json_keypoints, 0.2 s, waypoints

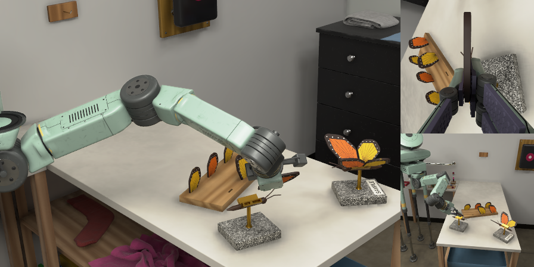R 844 -100 170, 24 70 -67, 4 -70 -72, 4. Camera 534 -1388 852, 11 92 -39, 99 -13 -4
{"arm": {"points": [816.1, -184.6, 250.7, 844.0, -92.0, 178.6, 844.9, -108.7, 161.5]}}

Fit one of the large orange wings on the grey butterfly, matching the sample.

{"arm": {"points": [827.1, -194.4, 229.1, 842.2, -96.4, 160.7, 845.0, -109.7, 145.4]}}
